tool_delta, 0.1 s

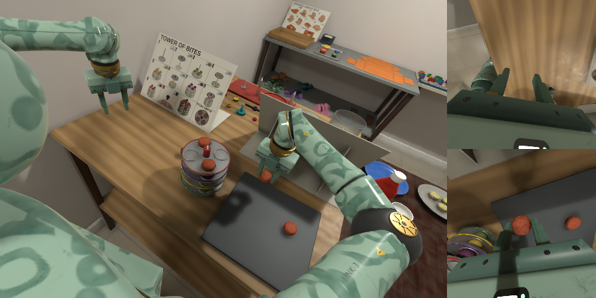R 224 507 414, 0 100 0, 82 0 -57, 39. L -276 426 559, -1 100 1, 83 0 56, 49. Base. Camera 605, 11 70 71, 99 -16 0

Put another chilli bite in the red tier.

R480458467499499509499 L500500500 B500500500
